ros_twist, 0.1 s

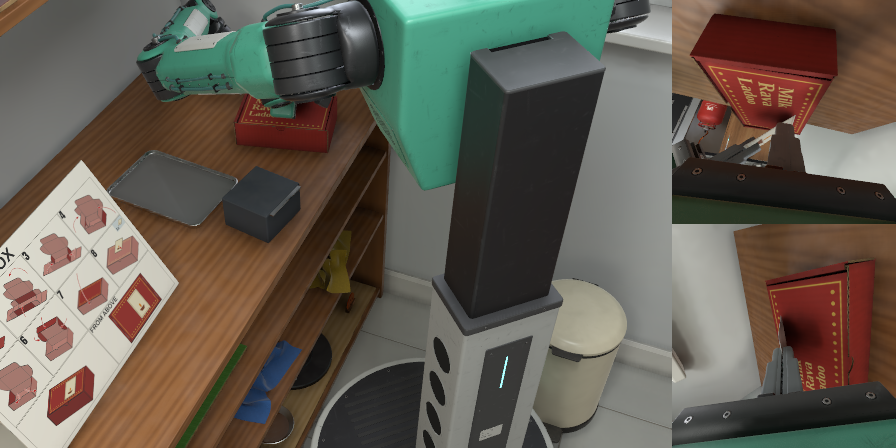R 577 123 937, 67 -37 -64, -56 32 -76, 0. L 655 163 930, -40 -58 -71, 83 -56 -1, 0. Base. Camera -883 567 1999, 68 -25 -69, -35 -94 -1

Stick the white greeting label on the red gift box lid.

right_twist: {linear: {x: -0.010, y: 0.010, z: -0.060}, angular: {x: 0.00, y: 0.00, z: 0.00}}
right_gripper: {position: 0.000}
left_twist: {linear: {x: -0.040, y: -0.060, z: -0.027}, angular: {x: 0.00, y: 0.00, z: 0.00}}
left_gripper: {position: 0.000}
cmd_vel: {linear: {x: 0.000, y: 0.000}, angular: {z: 0.00}}
